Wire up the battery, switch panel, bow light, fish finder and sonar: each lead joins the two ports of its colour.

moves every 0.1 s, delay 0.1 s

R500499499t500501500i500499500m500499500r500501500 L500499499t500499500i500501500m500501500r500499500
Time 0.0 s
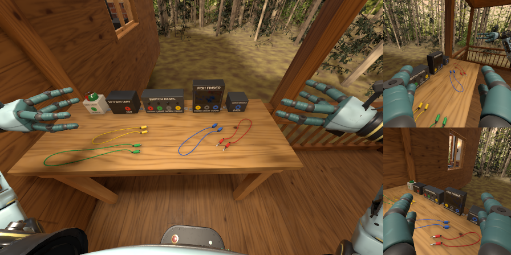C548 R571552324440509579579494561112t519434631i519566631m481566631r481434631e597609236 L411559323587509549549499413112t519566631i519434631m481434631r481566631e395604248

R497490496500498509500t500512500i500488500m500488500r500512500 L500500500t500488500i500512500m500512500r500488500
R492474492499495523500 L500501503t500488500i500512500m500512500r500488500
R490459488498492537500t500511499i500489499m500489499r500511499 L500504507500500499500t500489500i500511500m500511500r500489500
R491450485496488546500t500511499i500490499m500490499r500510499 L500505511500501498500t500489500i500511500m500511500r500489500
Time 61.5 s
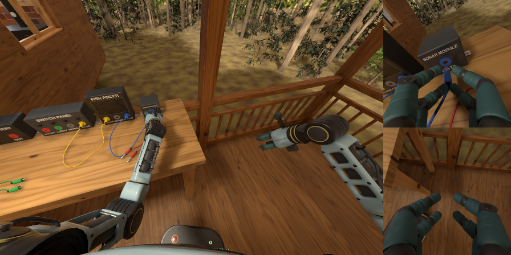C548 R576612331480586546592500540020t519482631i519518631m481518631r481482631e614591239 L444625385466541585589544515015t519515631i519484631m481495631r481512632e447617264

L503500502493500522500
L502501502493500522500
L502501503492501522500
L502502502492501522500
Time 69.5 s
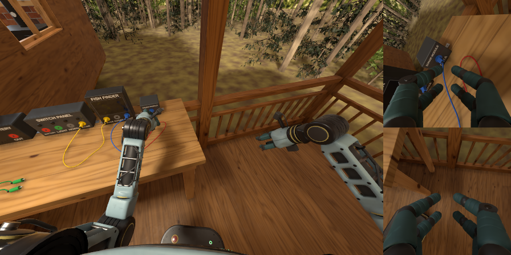C548 R576612331480587546592500540020t519482631i519518631m481518631r481482631e614591239 L448610363492557582565565461013t519514631i519485631m481485631r481515631e442620255

L486494471484498482500
L486496474482497483500
L487498476480497484500
L487500479479497485500
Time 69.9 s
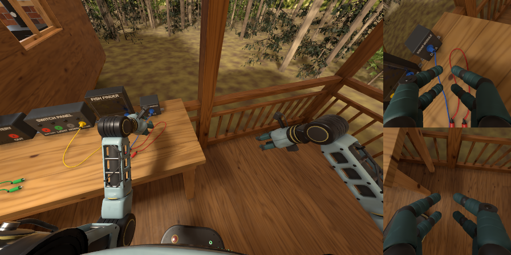C548 R576612331480587546592500540020t519482631i519518631m481518631r481482631e614591239 L444609353505570571578542453013t519514631i519485631m481485631r481515631e443619256

L487502481479498486500
L488504483481499487500
L489507486483499487500e494494518
L491510488487500489500e486498508
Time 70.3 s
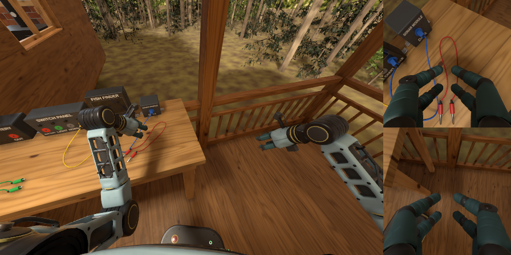C548 R576612331480586546592500540020t519482631i519518631m481518631r481482631e614591239 L440609346517583553583517447013t519514631i519485631m481485631r481515631e444617264

L493511491491500491500e483500502
L495508494
hold
hold
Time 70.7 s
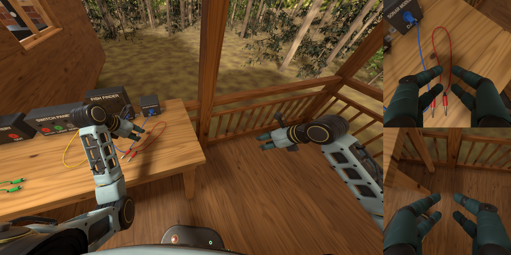C548 R576612331480587546592500540020t519482631i519518631m481518631r481482631e614591239 L438613343526586543584501446013t519514631i519485631m481485631r481515631e440617265

hold
hold
hold
B500502501
B501507504
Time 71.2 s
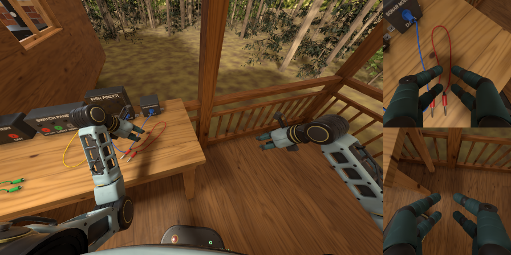C548 R576612331480587546592500540020t519482631i519518631m481518631r481482631e614591239 L438613343527586542584500446013t519514631i519485631m481485631r481515631e439617265

B503517509
B505527514
B506537519
B507545524
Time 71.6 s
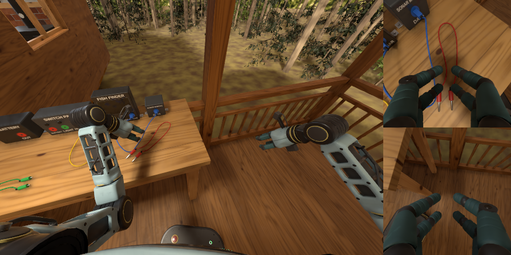C548 R575612331479586546592500540020t519482631i519518631m481518631r481482631e610591241 L437612343526587543584501446013t519514631i519485631m481485631r481515631e435617266

B507552527
B508558530
B509562533
B509565535
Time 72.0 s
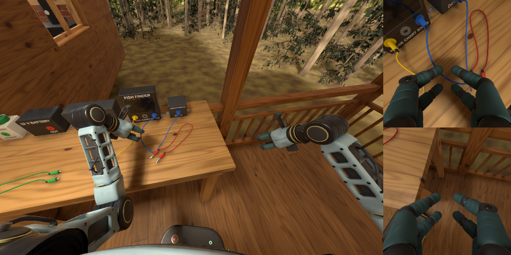C548 R576612331480586546592500540020t519482631i519518631m481518631r481482631e614591239 L437613343527587543584500446013t519514631i519485631m481485631r481515631e439617265

B509567535
B509567535
B509564534
B509561532
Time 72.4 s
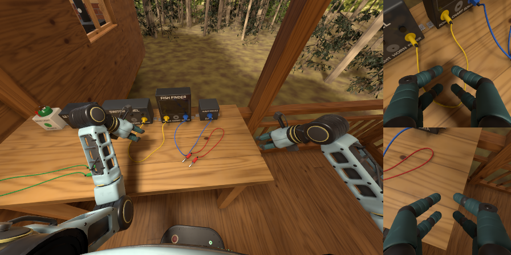C548 R576612331480587546592500540020t519482631i519518631m481518631r481482631e610591241 L438613343527586542584500446013t519514631i519485631m481485631r481515631e435617265

B509556530
B508550527
B506543522
B505535518
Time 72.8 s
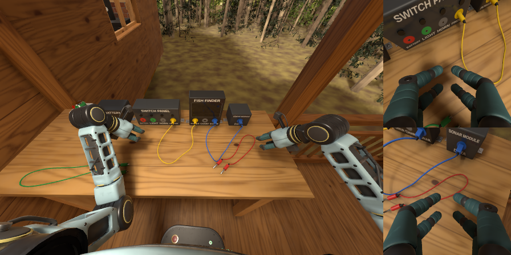C548 R577612331480587546592500540020t519482631i519518631m481518631r481482631e615591239 L438613343527586542584500446013t519514631i519485631m481485631r481515631e440617265

B504525513
B502515508
hold
hold
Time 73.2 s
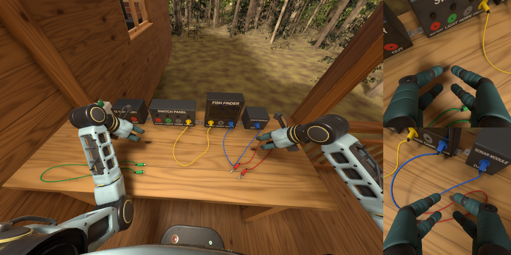C548 R577612331480587546592500540020t519482631i519518631m481518631r481482631e616591239 L438613343527586542584500446013t519514631i519485631m481485631r481515631e441617265

hold
hold
hold
hold
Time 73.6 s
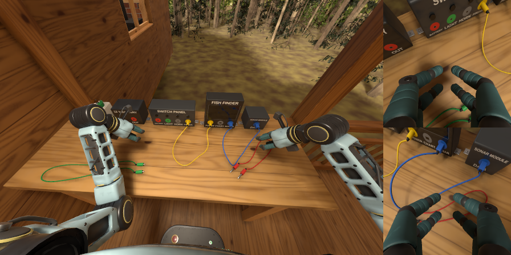C548 R576612331480586546592500540020t519482631i519518631m481518631r481482631e614591239 L438613343527586543584500446013t519514631i519485631m481485631r481515631e439617265

hold
hold
L499500497t500502500i500499500m500499500r500501500
L497500490501504498500t500504500i500497500m500497500r500503500e492503492
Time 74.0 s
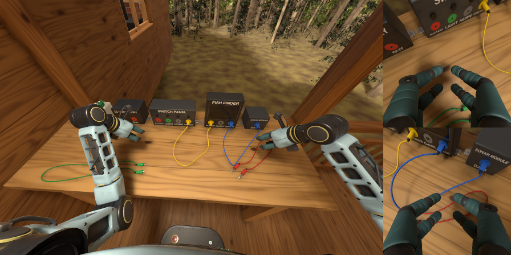C548 R576612331480587546592500540020t519482631i519518631m481518631r481482631e614591239 L438613343527586543584500446013t519514631i519485631m481485631r481515631e439617265

L494501481503508495500e485505484
L492501477505513492500t500502500e480506478
L492502476506516490500e478505477
L492503478506517489500r500501500e477504478
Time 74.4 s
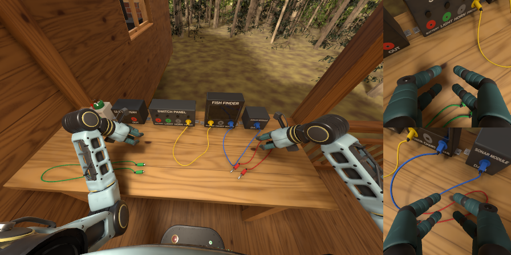C548 R576612331480587546592500540020t519482631i519518631m481518631r481482631e614591239 L437613338534584543580498440019t519518631i519483631m481483631r481517631e436618261

L493504479506518489500e477502479
L493505481506518489500e477501480
L493505481506518489500e477499480
L493506481506518488500e477498481
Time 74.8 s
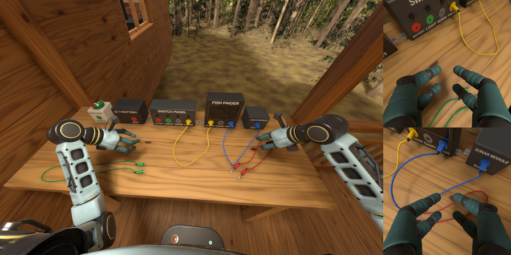C548 R576612331480587546592500540020t519482631i519518631m481518631r481482631e614591239 L435614332552575540566494425020t519518631i519482631m481482631r481518631e428619253

L493507482506518488500e476496482
L493507484506518489500e476495484
L494507485506518489500e476494487
L494508486506518489500e477493489
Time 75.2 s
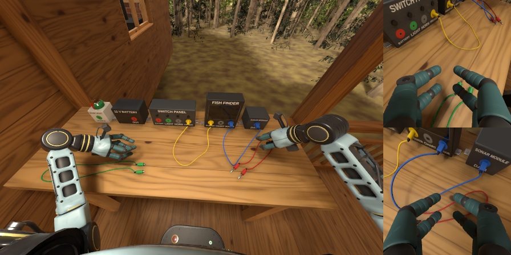C548 R576612331480587546592500540020t519482631i519518631m481518631r481482631e614591239 L433616326569565532547492412020t519518631i519482631m481482631r481518631e420618247

L494509486506518489500e477492491
L494509488506518489500e477490494
L495510489506518489500e477490498
L496510492506517489500e478489501
